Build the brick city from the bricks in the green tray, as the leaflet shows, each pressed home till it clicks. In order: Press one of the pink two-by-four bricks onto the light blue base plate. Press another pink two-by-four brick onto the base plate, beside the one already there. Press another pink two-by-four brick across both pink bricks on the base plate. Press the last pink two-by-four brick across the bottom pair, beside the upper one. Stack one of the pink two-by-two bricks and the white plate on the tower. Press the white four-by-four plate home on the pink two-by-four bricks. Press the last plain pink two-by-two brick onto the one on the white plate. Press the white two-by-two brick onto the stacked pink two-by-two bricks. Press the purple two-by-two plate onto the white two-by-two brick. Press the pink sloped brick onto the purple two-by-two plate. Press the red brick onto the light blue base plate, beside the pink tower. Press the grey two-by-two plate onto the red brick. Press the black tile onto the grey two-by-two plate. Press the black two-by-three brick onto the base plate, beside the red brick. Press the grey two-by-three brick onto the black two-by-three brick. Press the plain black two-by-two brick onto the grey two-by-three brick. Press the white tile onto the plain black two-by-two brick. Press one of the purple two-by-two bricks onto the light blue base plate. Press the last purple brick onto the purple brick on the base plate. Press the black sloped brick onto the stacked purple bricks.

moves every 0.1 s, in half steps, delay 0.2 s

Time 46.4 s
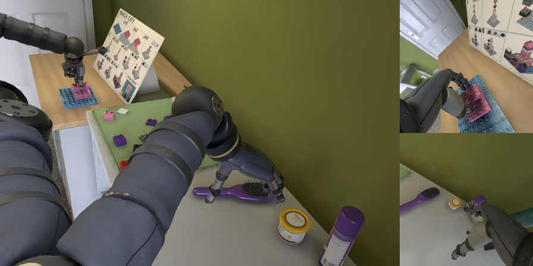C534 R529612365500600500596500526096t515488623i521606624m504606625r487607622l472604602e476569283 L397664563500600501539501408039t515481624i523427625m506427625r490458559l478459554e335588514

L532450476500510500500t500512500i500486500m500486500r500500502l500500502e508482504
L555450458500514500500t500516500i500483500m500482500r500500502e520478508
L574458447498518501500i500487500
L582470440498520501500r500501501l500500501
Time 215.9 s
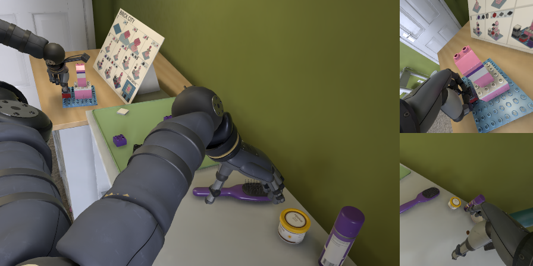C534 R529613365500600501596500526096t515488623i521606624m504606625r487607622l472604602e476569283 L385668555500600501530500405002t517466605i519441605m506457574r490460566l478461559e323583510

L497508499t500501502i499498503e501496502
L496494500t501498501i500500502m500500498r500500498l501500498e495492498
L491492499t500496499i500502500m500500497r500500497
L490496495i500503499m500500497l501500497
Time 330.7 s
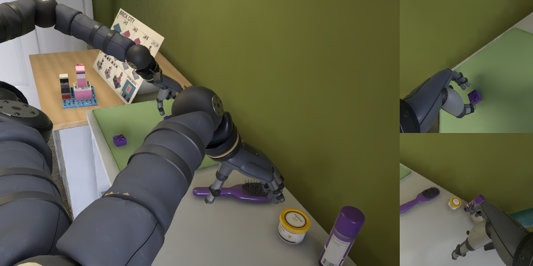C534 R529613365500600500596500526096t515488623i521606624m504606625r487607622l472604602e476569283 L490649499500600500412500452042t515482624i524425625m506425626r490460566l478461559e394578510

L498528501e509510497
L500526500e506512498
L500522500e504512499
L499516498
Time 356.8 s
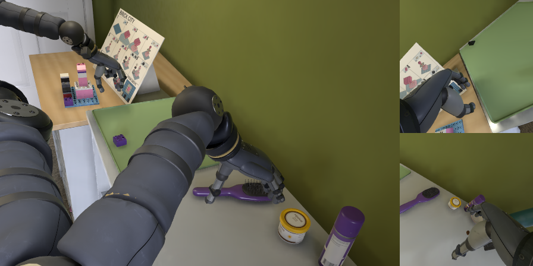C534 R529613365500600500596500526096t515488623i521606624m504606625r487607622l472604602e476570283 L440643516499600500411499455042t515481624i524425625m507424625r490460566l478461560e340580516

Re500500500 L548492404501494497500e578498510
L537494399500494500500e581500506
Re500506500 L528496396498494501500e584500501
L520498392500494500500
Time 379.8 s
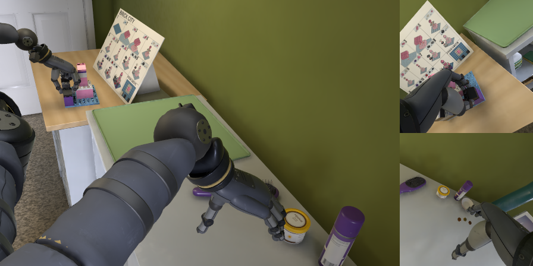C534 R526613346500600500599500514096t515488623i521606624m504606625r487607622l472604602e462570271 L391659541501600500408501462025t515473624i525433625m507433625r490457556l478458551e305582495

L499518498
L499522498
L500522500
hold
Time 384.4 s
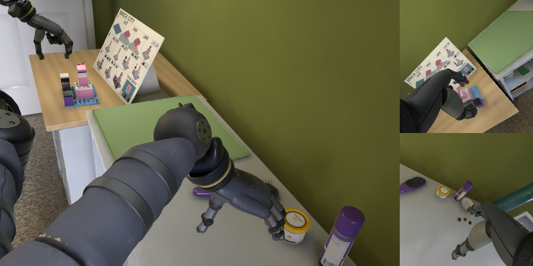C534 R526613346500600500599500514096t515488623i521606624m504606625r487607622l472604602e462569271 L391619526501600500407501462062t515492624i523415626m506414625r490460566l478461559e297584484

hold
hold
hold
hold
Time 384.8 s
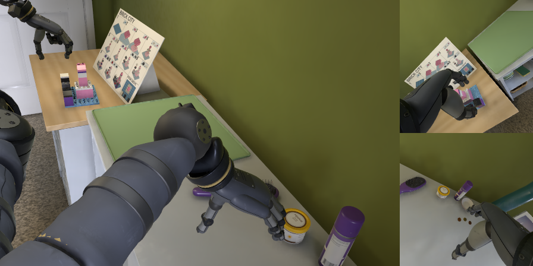C534 R526613346500600500599500514096t515488623i521606624m504606625r487607622l472604602e462569271 L391619526501600500407501462062t515492624i523415626m506414625r490460566l478461559e297584484

done
